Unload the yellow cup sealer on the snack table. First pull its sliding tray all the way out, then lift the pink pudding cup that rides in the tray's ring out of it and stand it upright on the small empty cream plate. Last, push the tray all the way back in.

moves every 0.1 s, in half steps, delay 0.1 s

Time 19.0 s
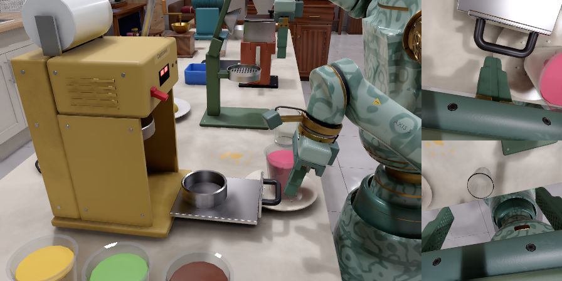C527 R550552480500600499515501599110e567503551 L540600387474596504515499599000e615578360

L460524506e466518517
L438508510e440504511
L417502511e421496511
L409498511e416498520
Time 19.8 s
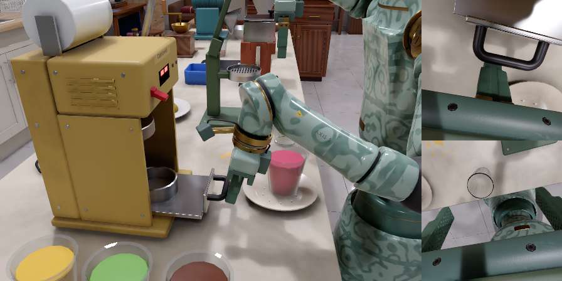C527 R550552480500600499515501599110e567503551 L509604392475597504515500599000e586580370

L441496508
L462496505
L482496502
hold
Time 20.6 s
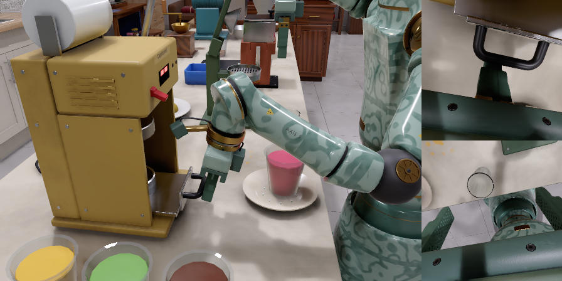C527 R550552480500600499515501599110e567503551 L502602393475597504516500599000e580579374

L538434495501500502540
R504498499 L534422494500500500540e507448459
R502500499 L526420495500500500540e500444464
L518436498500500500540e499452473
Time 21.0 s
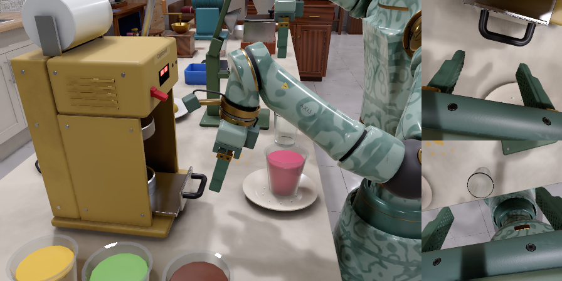C527 R550552480500600499515501599110e567503551 L508587392474596504515500599080e581568365

L513456500
L506476500
L503492501
hold
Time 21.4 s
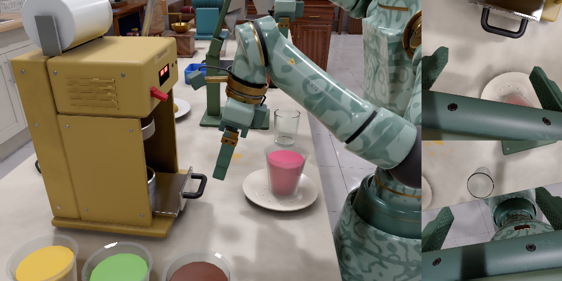C527 R550552480500600499515501599110e567503551 L510581392474596504515500599109e581563363

hold
hold
hold
hold
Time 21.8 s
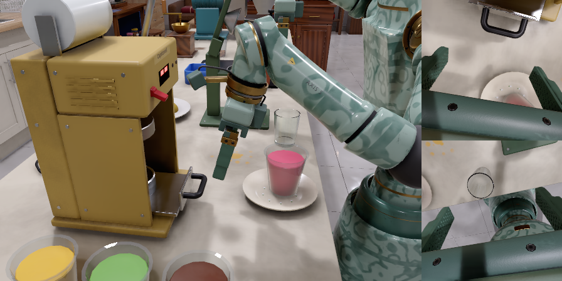C527 R550552480500600499515501599110e567503551 L510581392474596504515500599109e581563363

hold
hold
hold
hold
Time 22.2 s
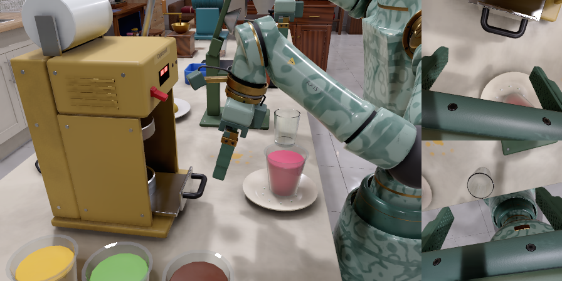C527 R550552480500600499515501599110e567503551 L509581392474596504515500599109e581563363

done
